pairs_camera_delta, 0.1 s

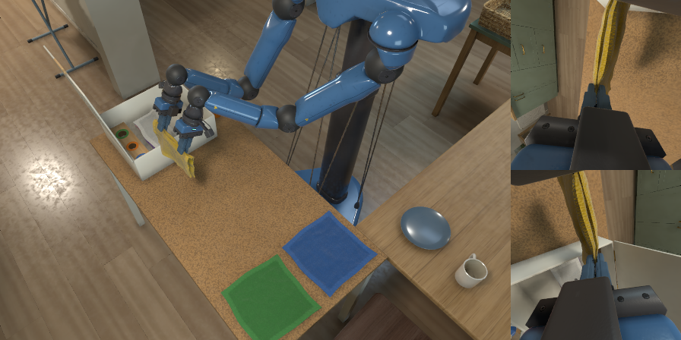R -355 -165 1536, -35 76 54, -70 17 -69, 7. L -266 -76 1468, -34 76 55, 70 -18 69, 7. Base. Camera 1408, -2 -59 -81

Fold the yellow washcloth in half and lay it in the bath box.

R: position x=+1 y=+0 z=-1 rotation rx=+0.0 ry=-0.2 rz=+0.2 grip=-3 | L: position x=+0 y=+0 z=-1 rotation rx=-0.3 ry=-0.3 rz=+0.2 grip=-3 | base forward=+0 left=+0 turn_left=+0.0
